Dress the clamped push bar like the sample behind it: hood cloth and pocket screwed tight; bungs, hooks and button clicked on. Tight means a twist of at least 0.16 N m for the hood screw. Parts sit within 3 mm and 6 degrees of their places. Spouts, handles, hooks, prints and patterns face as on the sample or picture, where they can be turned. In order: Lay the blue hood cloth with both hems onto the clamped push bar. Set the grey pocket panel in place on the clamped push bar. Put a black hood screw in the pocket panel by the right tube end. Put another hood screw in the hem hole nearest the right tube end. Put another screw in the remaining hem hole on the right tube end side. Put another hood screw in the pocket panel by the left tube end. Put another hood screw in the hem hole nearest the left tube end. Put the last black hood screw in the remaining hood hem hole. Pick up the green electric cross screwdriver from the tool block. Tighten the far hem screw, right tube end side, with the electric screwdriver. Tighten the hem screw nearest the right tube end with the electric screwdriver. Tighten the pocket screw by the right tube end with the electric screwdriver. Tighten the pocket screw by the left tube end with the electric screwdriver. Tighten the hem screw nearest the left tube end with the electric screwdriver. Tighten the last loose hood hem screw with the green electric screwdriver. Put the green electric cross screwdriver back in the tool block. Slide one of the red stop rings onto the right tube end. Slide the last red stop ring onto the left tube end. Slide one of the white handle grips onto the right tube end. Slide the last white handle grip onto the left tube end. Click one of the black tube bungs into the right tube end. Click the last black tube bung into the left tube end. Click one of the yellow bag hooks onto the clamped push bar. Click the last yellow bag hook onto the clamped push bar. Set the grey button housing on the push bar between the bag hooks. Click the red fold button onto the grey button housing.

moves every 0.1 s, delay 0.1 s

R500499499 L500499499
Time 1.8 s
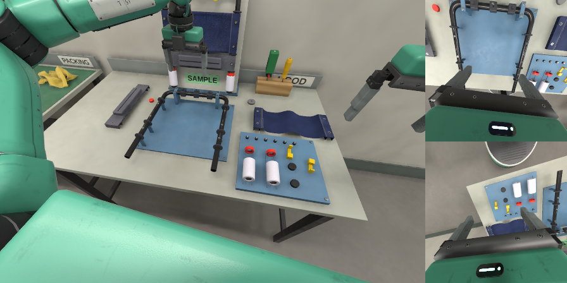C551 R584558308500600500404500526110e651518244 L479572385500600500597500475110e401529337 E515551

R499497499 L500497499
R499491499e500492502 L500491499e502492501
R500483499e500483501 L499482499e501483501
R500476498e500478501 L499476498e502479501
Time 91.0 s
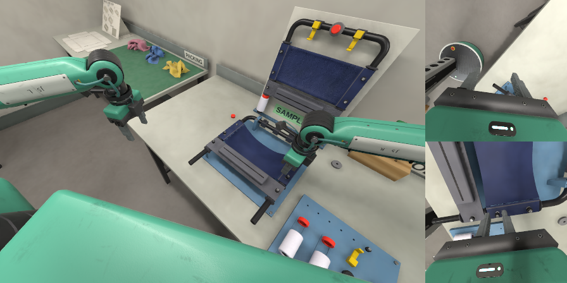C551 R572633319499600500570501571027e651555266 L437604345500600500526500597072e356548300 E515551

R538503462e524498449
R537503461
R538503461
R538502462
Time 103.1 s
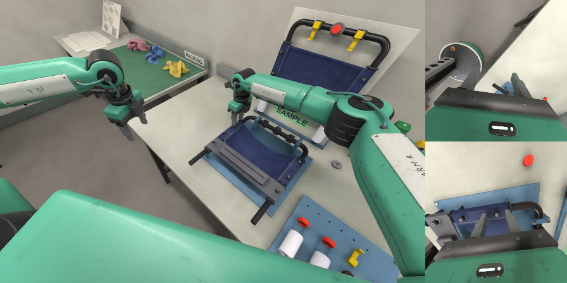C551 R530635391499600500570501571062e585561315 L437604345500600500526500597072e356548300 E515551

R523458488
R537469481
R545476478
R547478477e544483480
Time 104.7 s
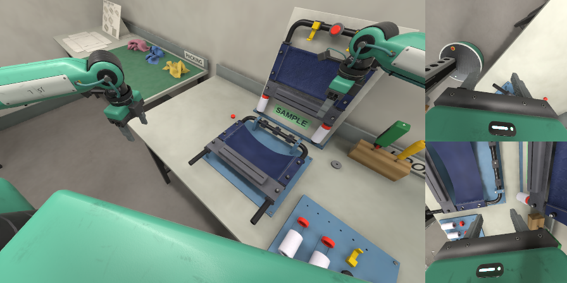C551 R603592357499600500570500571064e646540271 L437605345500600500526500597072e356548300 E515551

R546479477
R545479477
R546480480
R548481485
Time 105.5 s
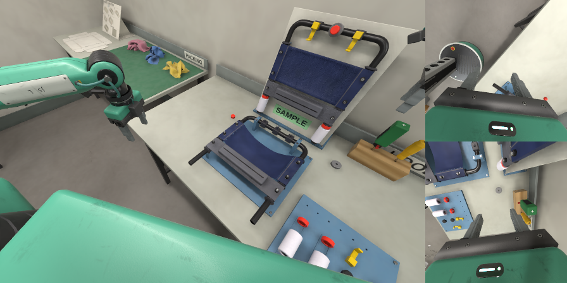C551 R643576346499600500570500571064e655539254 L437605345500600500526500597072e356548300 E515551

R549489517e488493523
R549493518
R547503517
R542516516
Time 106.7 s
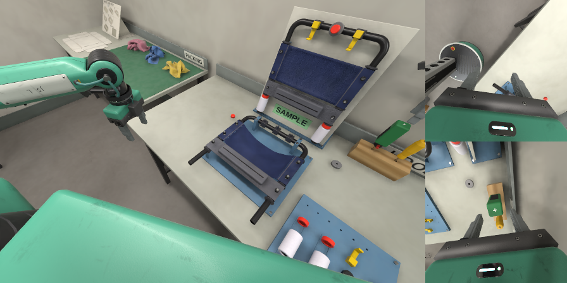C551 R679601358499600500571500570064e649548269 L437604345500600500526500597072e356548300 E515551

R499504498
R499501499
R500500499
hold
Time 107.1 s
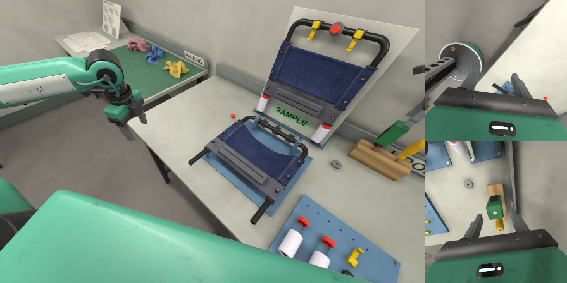C551 R679604358500600500571500570064e649550269 L437604345500600500526500597072e356548300 E515551

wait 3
R499499499
R498499499
R497499499
hold
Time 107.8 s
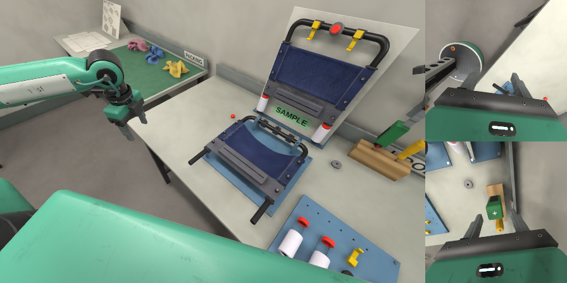C551 R678604358500600500571500570064e649550268 L437604345500600500526500597072e356548300 E515551

hold
hold
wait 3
R500506497500499499500
R501514495
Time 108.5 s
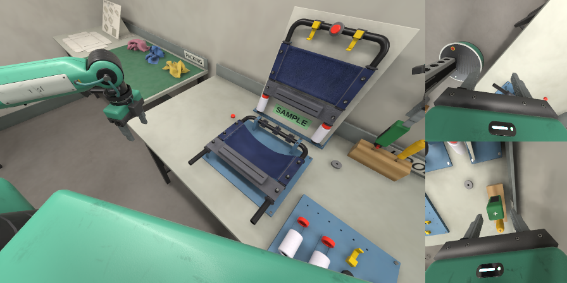C551 R678605358500600500571500571064e649550268 L437604345500600500526500597072e356548300 E515551

R501519495
R500521497
R499523499
R499522500
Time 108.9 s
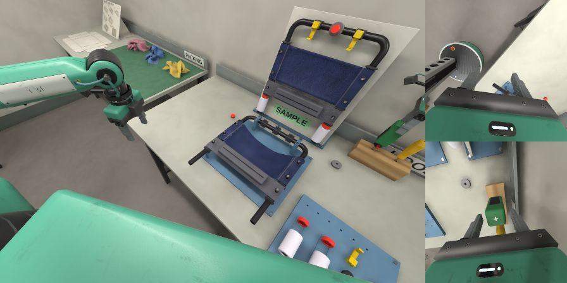C551 R679614357500600500570500571064e650553267 L437604345500600500526500597072e356548300 E515551

R499522499
R500521499
R500518498
R499513499
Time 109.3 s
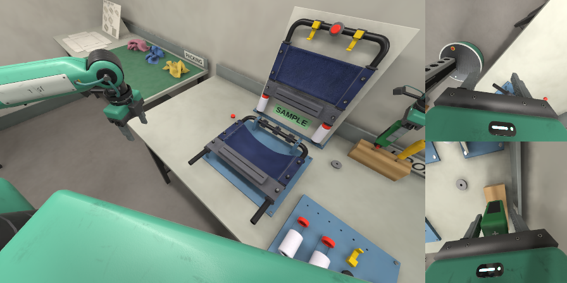C551 R678625357500600500570500571064e650558268 L437604345500600500526500597072e356548300 E515551

R500507499
hold
hold
R499498498500500500460
R499498498500500500460
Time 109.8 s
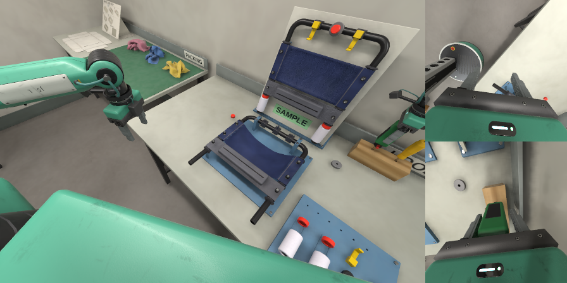C551 R679627357500600500570500571064e650559268 L437604345500600500526500597072e356548300 E515551

R500499499500500500460
R500499499500500500460
R499499499500500500490
R499499499500500500490
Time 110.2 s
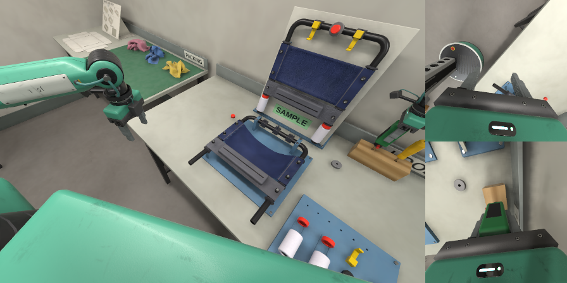C551 R679627357500600500570500571042e650559268 L437604345500600500526500597072e356548300 E515551

R499499499500500500490
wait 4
R499488498
R499476498
R499463499
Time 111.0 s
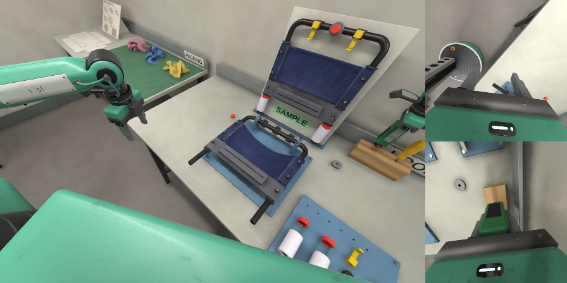C551 R678624357500600500570500571042e650557267 L437604345500600500526500597072e355548300 E515551

R499456499e497479504
R498453499
R496455498500499500500
R483467492500495500500
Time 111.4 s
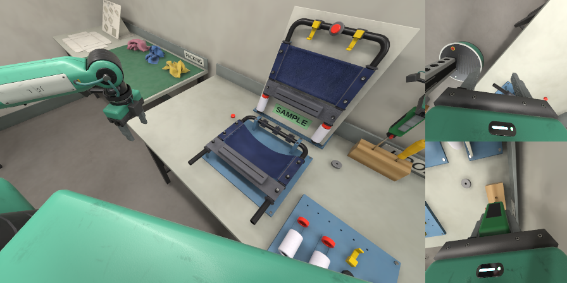C551 R679608357500600500570500571042e650550267 L437604345500600500526500597072e356548300 E515551

R468480485500492500500
R458489480500490500500
R453495478500488500500
R451498478499487500500
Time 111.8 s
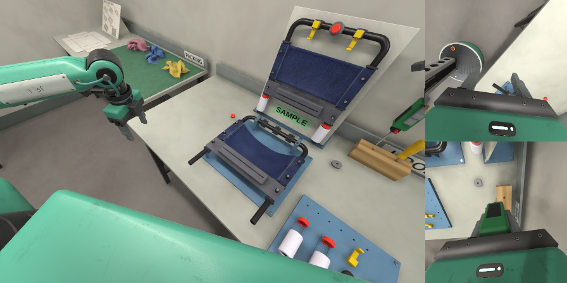C551 R664598351501600500560499580042e655546255 L437604345500600500526500597072e355548300 E515551

R450498478499487501500
R450497478500488501500
R450497478500488501500
R450497478500487500500e502497493
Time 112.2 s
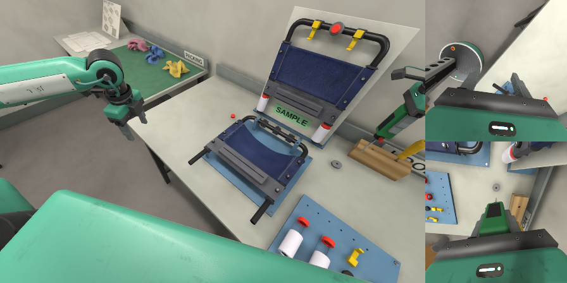C551 R642598341501600500544500590042e658546247 L437604345500600500526500597072e356548300 E515551

R450498479500487500500e501496496
R448498483500487501500e499498503
R447498489499487501500e496497512
R447497496499487500500
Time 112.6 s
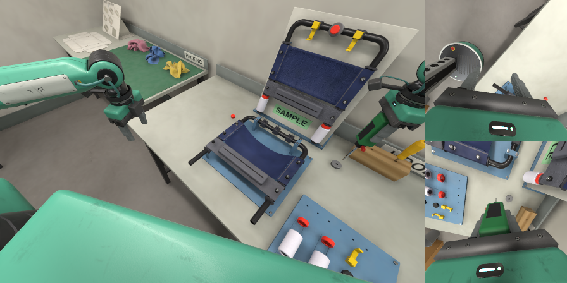C551 R620598333500600500525500597042e658545248 L437605345500600500526500597072e356548300 E515551

R446496501500487500500
R451496505500489501500
R457497506500490501500
R468497505500492500500
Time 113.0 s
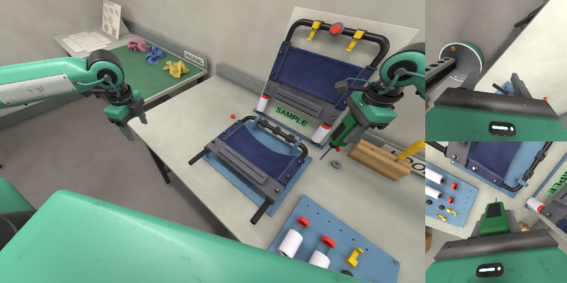C551 R600597334501600499509501600042e654544257 L437605345500600500526500597072e356548300 E515551

R478498503500495500500e491495517
R487500501500497501500
R493501499
R498502499
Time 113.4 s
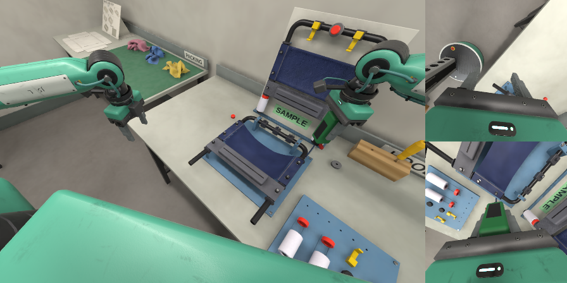C551 R589597336500600499499501600042e650543265 L437605345500600500526500597072e356548300 E515551

R500501499
hold
hold
R500498499
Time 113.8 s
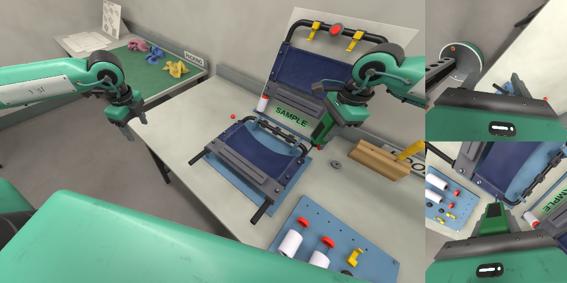C551 R588598336500600499499501600042e650543265 L437605345500600500526500597072e356548300 E515551

hold
hold
hold
hold
R501499498
hold
hold
R500498499
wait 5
R498505498501499499500
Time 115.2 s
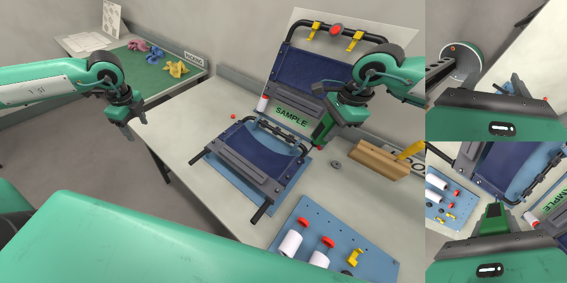C551 R589598336500600499499501600042e650543265 L437605345500600500526500597072e356548300 E515551

R497512498
R498512499
R499509499
R500507499
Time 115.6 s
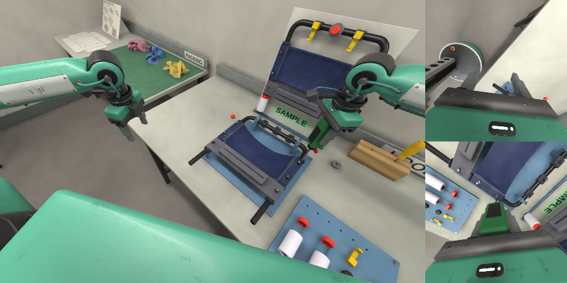C551 R588604336501600500499500600042e650545266 L437605345500600500526500597072e356548300 E515551

R500506499
R500507499
hold
hold
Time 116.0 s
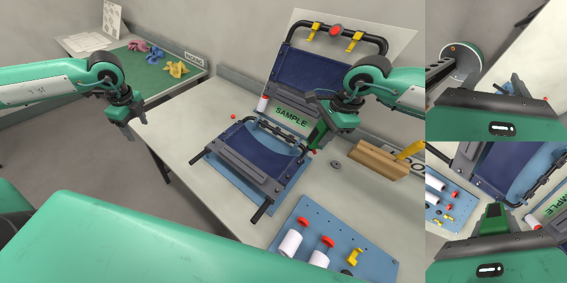C551 R587604336500600499498501600042e651546267 L437605346500600500526500597072e356548301 E515551

hold
hold
R502503497
R500499497
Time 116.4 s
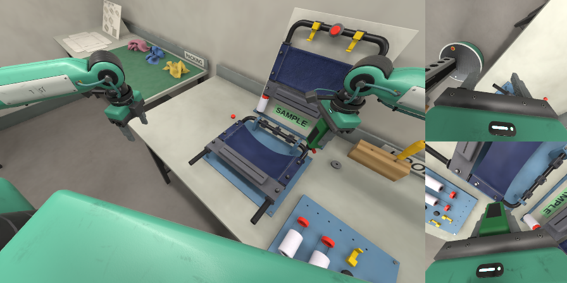C551 R588604336501600501499499600042e651546266 L437605346500600500526500597072e356548301 E515551

R498495498
R498492498
R499492498
hold
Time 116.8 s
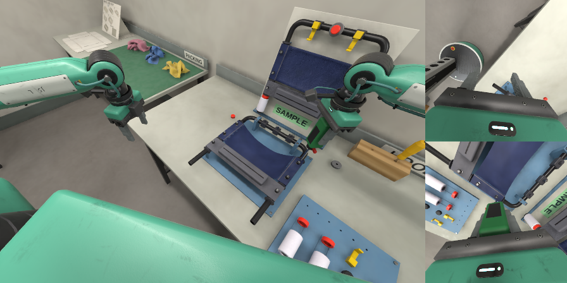C551 R587602336501600500499500600042e650545266 L437605345500600500526500597072e356548300 E515551

hold
hold
R500502500
R499506500500501500500
R499508500
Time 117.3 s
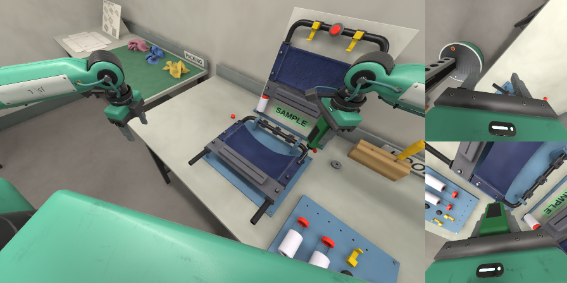C551 R587603336501600500499500600042e650545266 L437605345500600500526500597072e356548300 E515551

R500506500
R500505499501500501500
R500505499
hold
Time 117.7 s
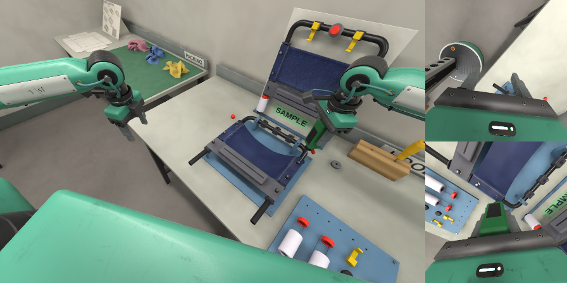C551 R587604336502600500499500600042e650546268 L437605345500600500526500597072e356548301 E515551

hold
hold
hold
hold
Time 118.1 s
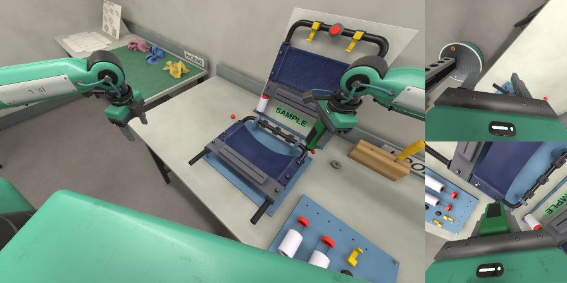C551 R587604336502600500499500600042e650546268 L437605346500600500526500597072e356548301 E515551

hold
hold
hold
hold
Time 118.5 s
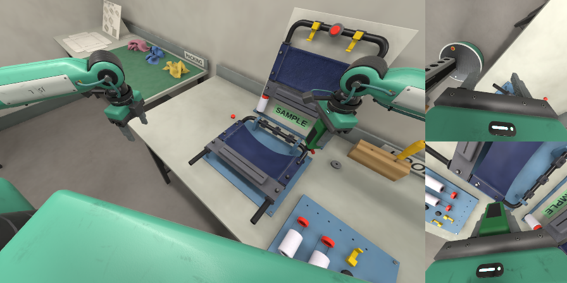C551 R587605336502600500499500600042e650546268 L437605346500600500526500597072e356548301 E515551

R500505499
hold
hold
hold
